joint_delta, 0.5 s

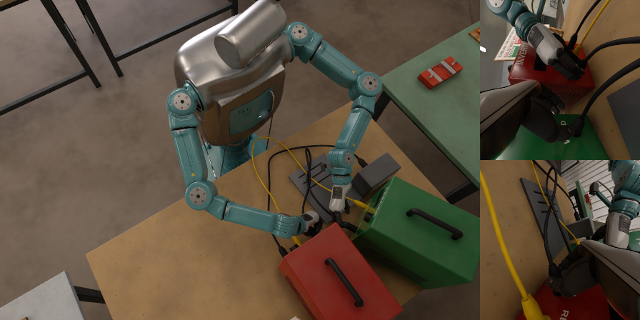R joints 73 24 -67 69 89 -55 -76, 622 -70 65, 42 6 -90, -16 99 0, 15, tips 22 33 124, 16 64 125, 4 62 125. L joints 85 26 -91 88 29 -40 16, 653 45 109, 60 15 -79, -44 88 -17, 37, tips 15 -21 124, 21 -73 125, 4 -72 125. Torso joints 268. Base. Camera 720 -438 1334, -35 23 -91, 57 82 -1

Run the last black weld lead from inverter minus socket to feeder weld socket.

R505488508458509496471486t498531486i504475490m501488495 L500497499494503503498501t500501500i499500500m500500500 B500500500
